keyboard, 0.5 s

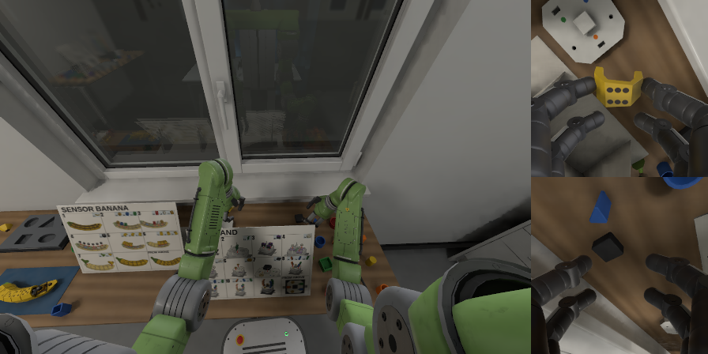R 197 686 417, -32 92 22, -43 7 -90, 48, tips 18 -32 147, 18 32 146, -18 32 146, -18 -32 146. L -132 600 384, 3 99 16, 58 -14 80, 38, tips 19 26 147, 18 -28 146, -18 -22 146, -18 23 145. Base. Camera 796, 0 73 69, 100 0 0

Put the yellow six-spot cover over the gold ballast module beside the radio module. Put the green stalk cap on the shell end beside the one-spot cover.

R> a4 f6 s17 q1 j2 x1 L> x15
